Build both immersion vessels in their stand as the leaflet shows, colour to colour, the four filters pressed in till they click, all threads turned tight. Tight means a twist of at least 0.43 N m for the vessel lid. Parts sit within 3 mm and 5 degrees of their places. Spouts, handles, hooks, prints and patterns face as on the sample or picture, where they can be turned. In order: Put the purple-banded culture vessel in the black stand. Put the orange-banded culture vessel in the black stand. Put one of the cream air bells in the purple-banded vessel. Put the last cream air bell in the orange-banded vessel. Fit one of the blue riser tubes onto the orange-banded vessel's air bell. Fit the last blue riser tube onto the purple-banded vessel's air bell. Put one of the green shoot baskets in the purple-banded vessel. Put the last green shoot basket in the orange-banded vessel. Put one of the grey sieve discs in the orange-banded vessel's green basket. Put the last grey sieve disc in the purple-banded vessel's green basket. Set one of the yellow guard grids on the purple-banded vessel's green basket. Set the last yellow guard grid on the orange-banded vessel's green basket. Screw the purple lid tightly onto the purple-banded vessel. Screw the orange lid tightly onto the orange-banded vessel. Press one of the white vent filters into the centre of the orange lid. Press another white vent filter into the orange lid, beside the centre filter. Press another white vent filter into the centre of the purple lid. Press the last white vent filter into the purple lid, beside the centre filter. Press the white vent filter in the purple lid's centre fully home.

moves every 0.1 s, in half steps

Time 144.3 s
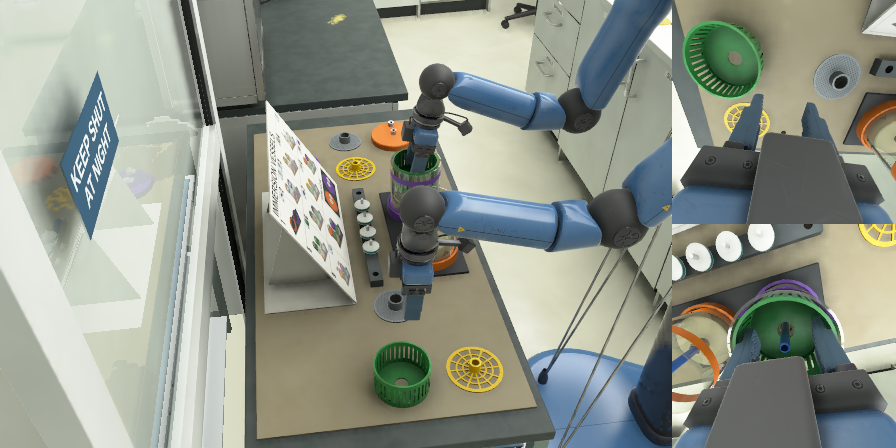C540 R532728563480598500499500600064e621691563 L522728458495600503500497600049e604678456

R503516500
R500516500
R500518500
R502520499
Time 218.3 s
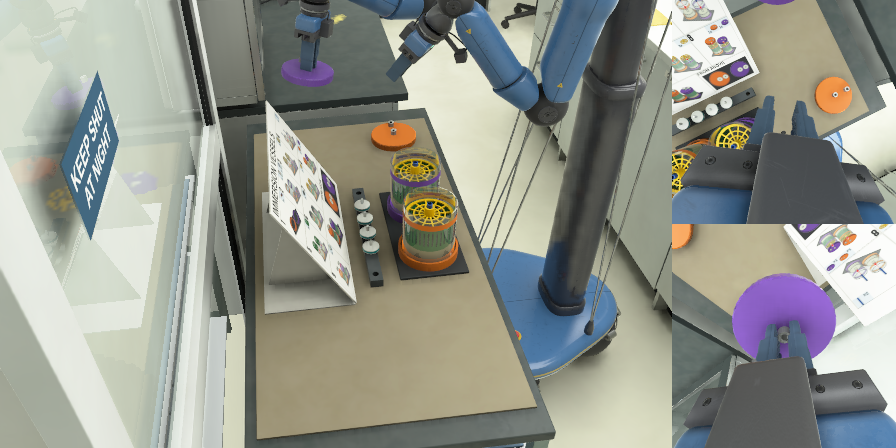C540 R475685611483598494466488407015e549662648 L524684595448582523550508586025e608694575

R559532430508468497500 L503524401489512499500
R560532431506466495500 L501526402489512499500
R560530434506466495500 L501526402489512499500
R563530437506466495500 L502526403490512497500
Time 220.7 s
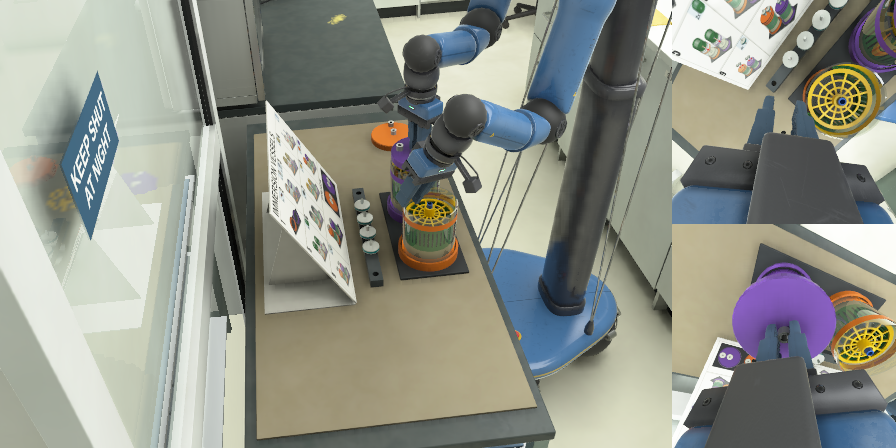C540 R535713564500600500560500420015e578671630 L524706509460590517579524556025e598689550

R492506496
R494506499
R497508500
R500508500
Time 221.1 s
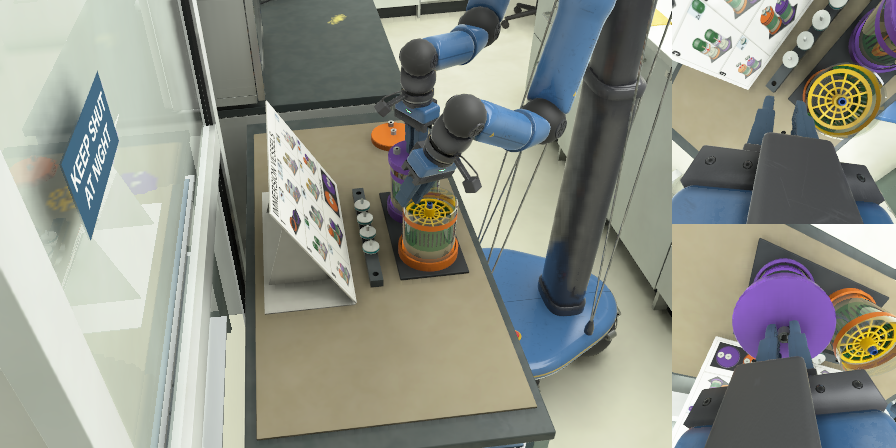C540 R534715563500600500560500420015e577671629 L524706509460590516579524556025e598689550

R500510500
R500512500
R500508500
R501506502
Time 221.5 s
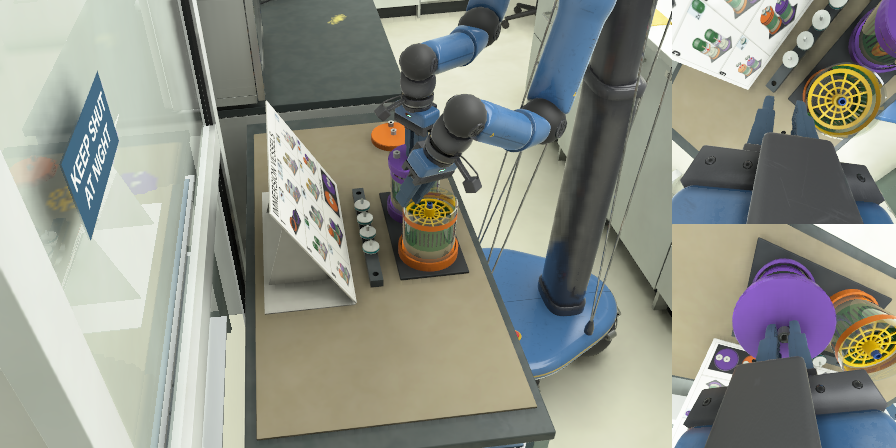C540 R534717563500600500560500420015e577671629 L524706509460590517579524556025e598689550

R501506502
R501510502500506500500
R498512501500528500500
R498512501502554499500
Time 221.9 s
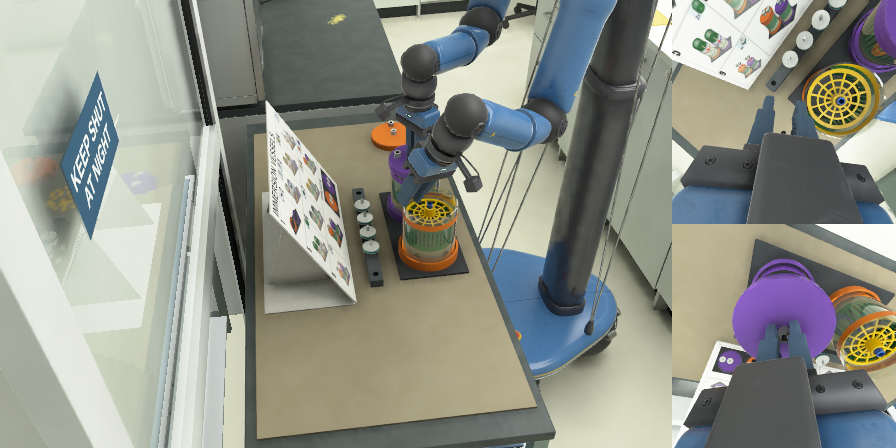C540 R534717563500600500553500415015e577671629 L524706510460590516579525556025e598689550

R498512501502578499500
R498512501500596500500
R498512501500604500500
R498512501500606500500
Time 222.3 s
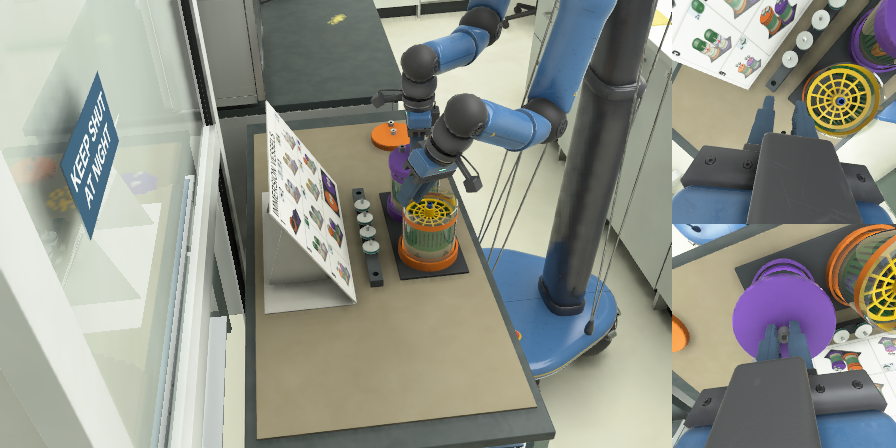C540 R534718563500600500488500401015e577671629 L524706510460590516579525556025e598689550

R498512501500606500500
R498512501500606500500
R500512503500606500500
R500512503500606500500
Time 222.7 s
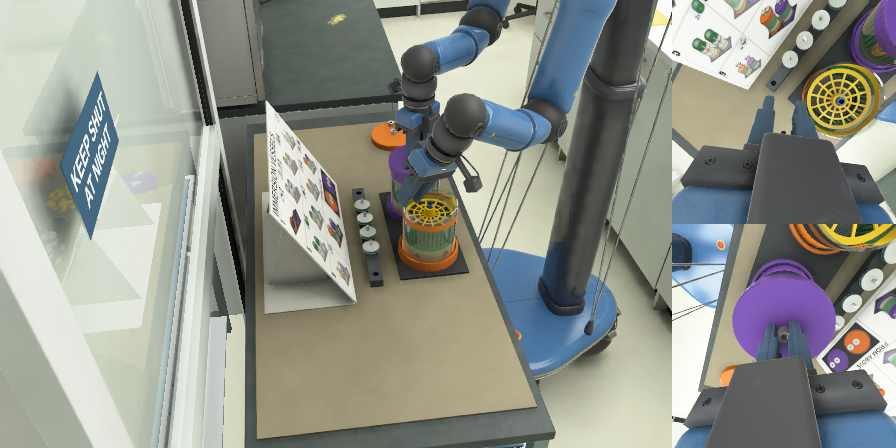C540 R534718563500600500420500440015e577671629 L524706510460590516579525556025e598689550

R500512503500606500500
R500512503500606500500
R500512503500606500500
R500512503500606500500
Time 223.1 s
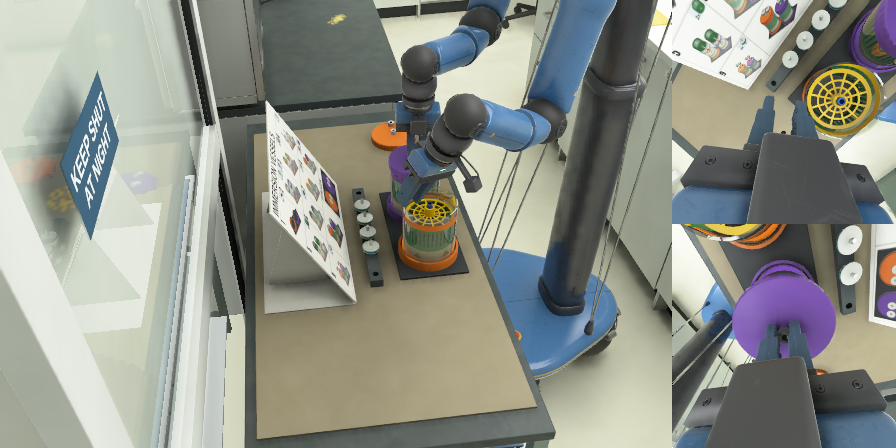C540 R534718563500600500401500515015e577671629 L524706510460590516579525556025e598689550

R500512503500608500500
R500512503500606500500
R500512503500606500500
R500512503500606500500
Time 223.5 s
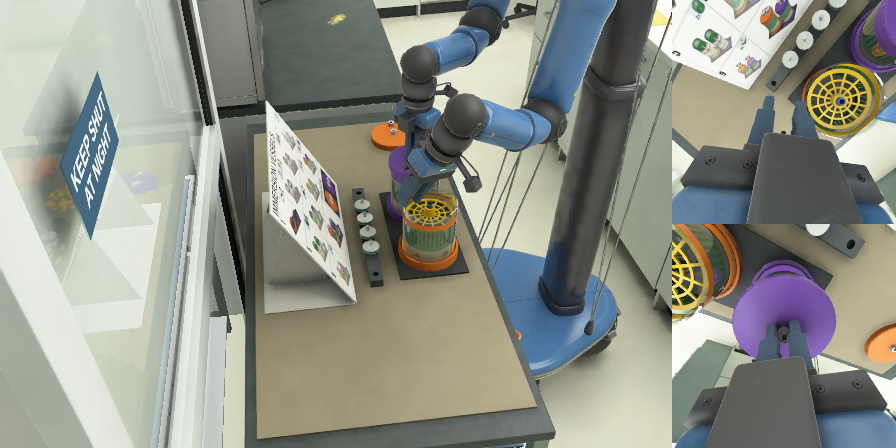C540 R534718563500600500443500582015e577671629 L524706510460590516579525556025e598689550

R500512503500606500500
R500512503500606500500
R500512503500606500500
R500512503500606500500
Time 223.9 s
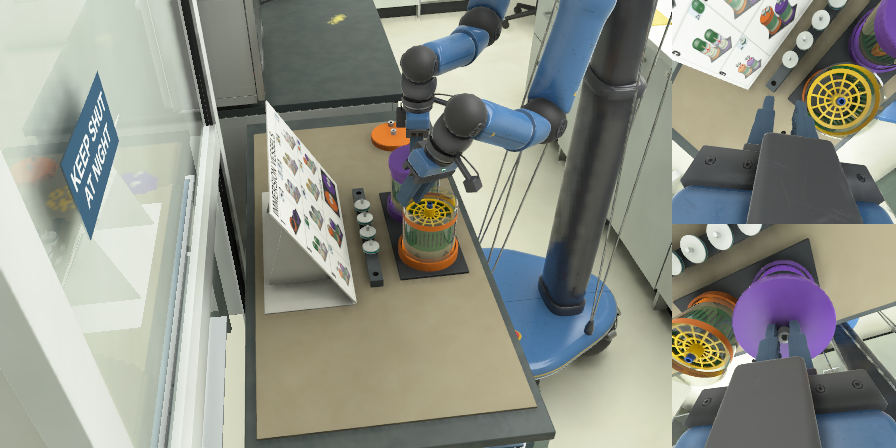C540 R534718563500600500519500598015e577671629 L524706510460590516579525556025e598689550

R501512502500606500500
R501512502500606500500
R501512502500606500500
R501512502500606500500
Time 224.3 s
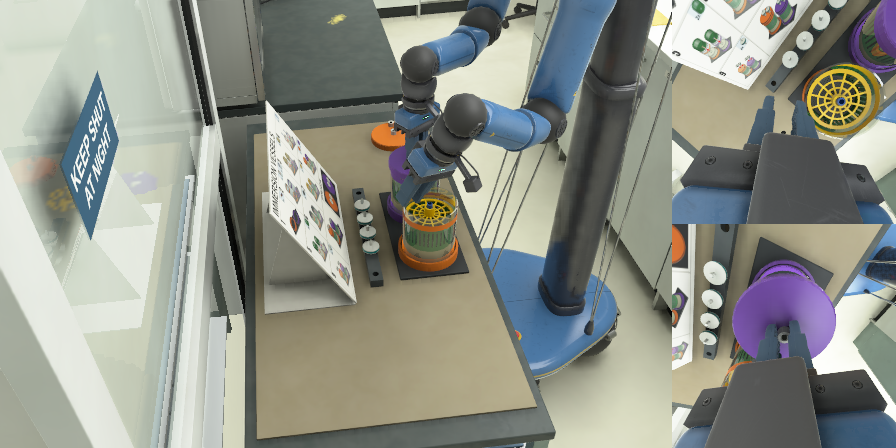C540 R534718563500600500584500555015e577671629 L524706510460590516579525556025e598689550

R498512501500606500500
R498512501500604500500
R498512501500590500500
R498510501500568500500
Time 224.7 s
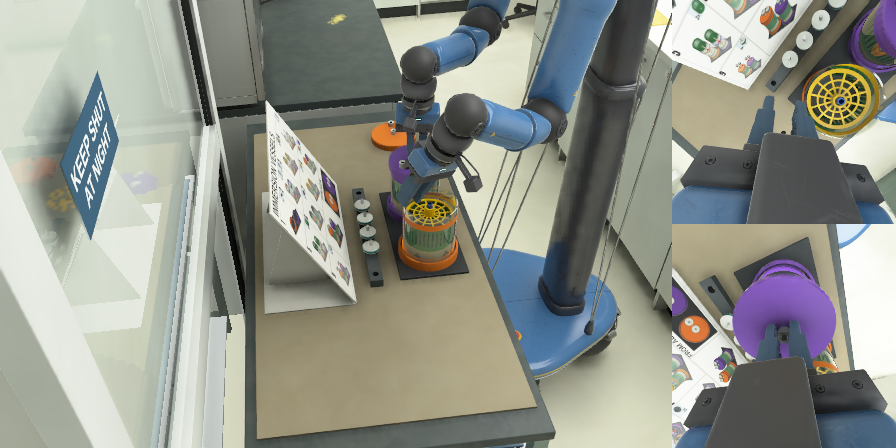C540 R534718563500600500599500483015e577671629 L524706510460590516579525556025e598689550

R498508501500538500500
R500504500500514500512
hold
hold
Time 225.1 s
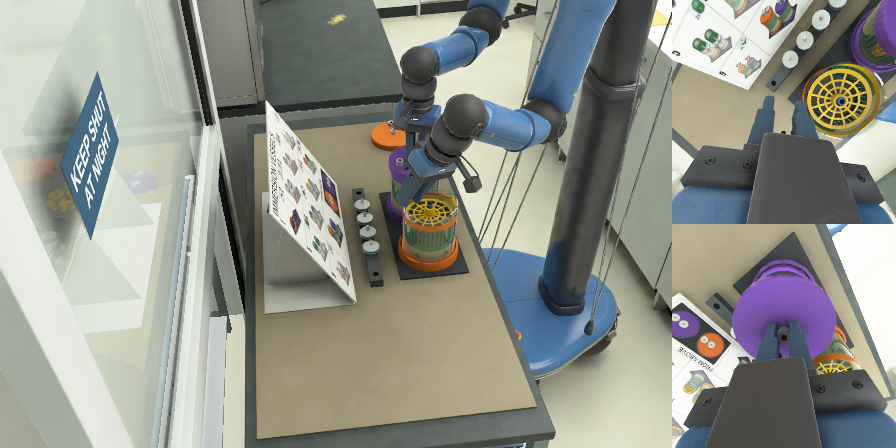C540 R534718563500600500594500467015e577671629 L524706509460590516579524556025e598689550

hold
hold
hold
R500500500
R500492500
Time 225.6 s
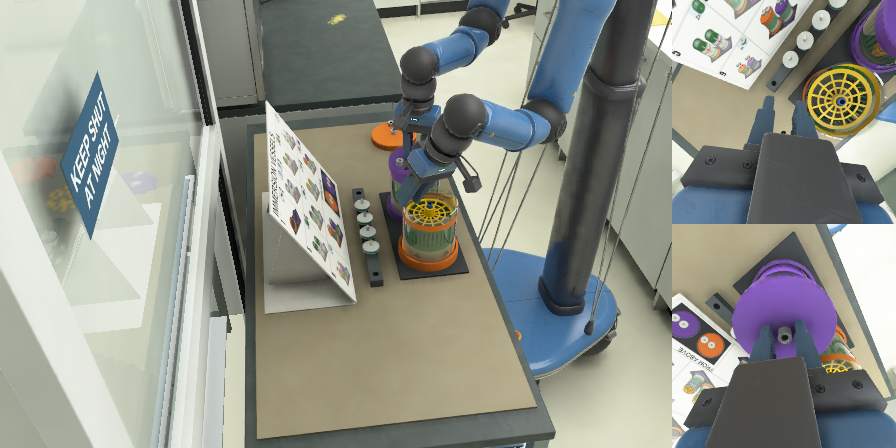C540 R534719563500600500594500466027e577671629 L524706509460590516579524556025e598689550

R501480502
R501476502
R500478500500496500500
R500486500500474500500
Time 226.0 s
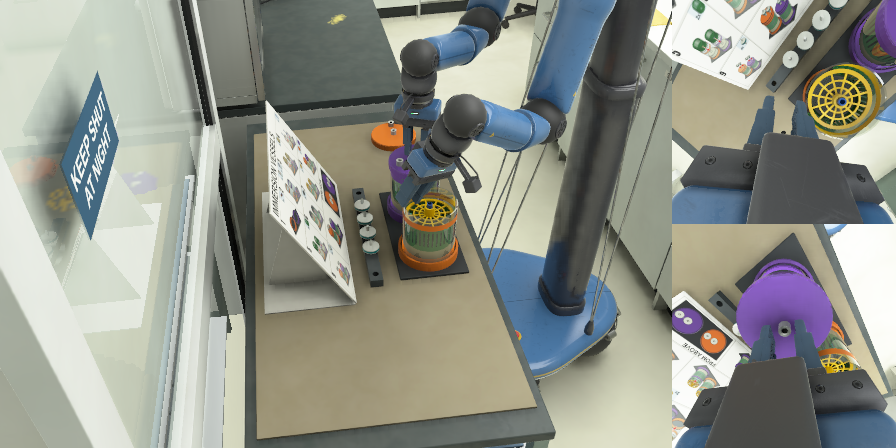C540 R534714563500600500595500468027e577671629 L524706509460590517579524556025e598689550

R500496500500450500540
R500500500500426500540
R500500500500410500540
R500500500500404500540
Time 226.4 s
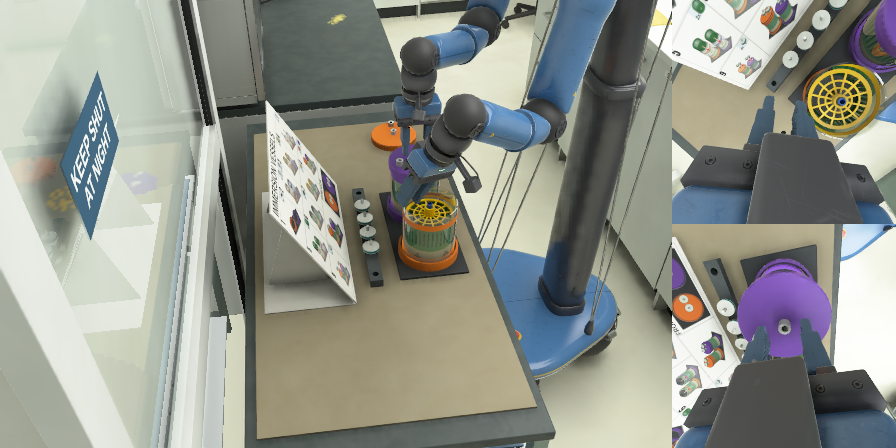C540 R534714563500600500598500520046e577670629 L524706509460590517579524556025e598689550

R501500502500402500531
R501500502500400500500
R500500500500400500500
R500500500500402500500
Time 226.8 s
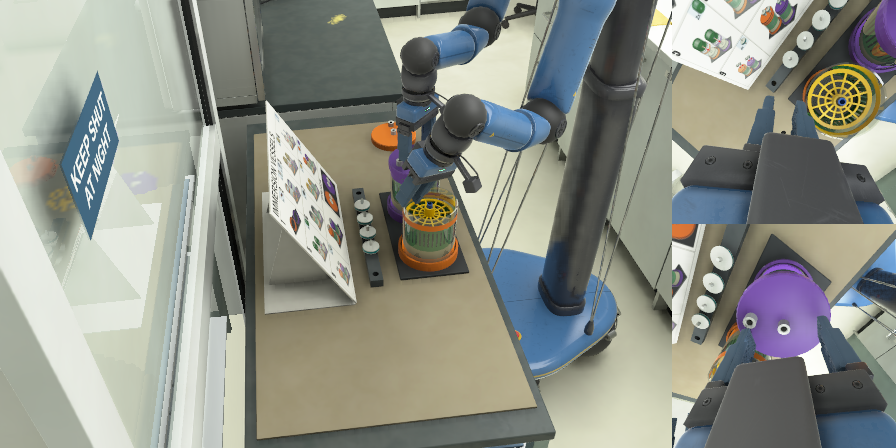C540 R534714563500600500557500582077e577671629 L524706509460590516579524556025e598689550

R500500500500402500500
R500500500502402499500
R500500500502402499500
R500498500500402500500
